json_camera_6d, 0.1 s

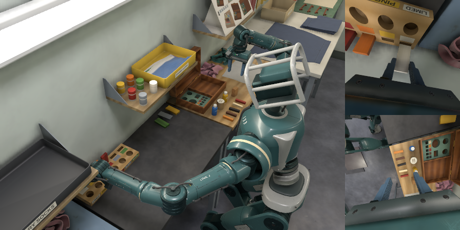R 322 -223 1622, 0 76 65, -85 -34 40, 58. L -388 266 1325, -59 31 74, -53 55 -65, 35. Base. Camera 1958, 0 -76 -65
{"right": {"position": [0.322, -0.223, 1.622], "rotation": [-0.527, 0.552, -0.646, -0.850, -0.344, 0.400], "gripper": 0.058}, "left": {"position": [-0.388, 0.266, 1.325], "rotation": [0.605, 0.779, 0.162, -0.530, 0.547, -0.648], "gripper": 0.035}, "base": [0.000, 0.000, 0.000]}

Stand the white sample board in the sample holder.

{"right": {"position": [0.322, -0.223, 1.622], "rotation": [-0.527, 0.552, -0.646, -0.850, -0.344, 0.399], "gripper": 0.058}, "left": {"position": [-0.388, 0.270, 1.329], "rotation": [0.606, 0.779, 0.162, -0.530, 0.547, -0.648], "gripper": 0.024}, "base": [0.000, 0.000, 0.000]}
